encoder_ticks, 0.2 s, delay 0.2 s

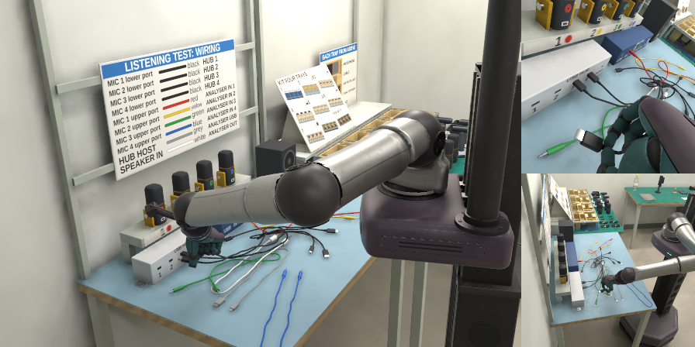R joints -63 90 -69 94 55 46 82, 550 31 82, 18 0 -98, 1 -100 1, 0, tips 17 38 106, 19 52 109, 7 45 63, -10 43 56, -22 42 51. Torso joints 776. Base. Camera 75 1051 729, 27 -90 -35, -96 -27 -4
1327,3074,1266,3123,2669,2570,2986,0,17,38,106,19,52,109,7,45,63,-10,43,56,-22,42,51,776,0,0,2048

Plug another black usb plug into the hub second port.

1339,3064,1277,3151,2678,2539,2956,0,19,54,97,22,37,98,7,45,63,-10,43,56,-21,42,52,776,5,14,2048
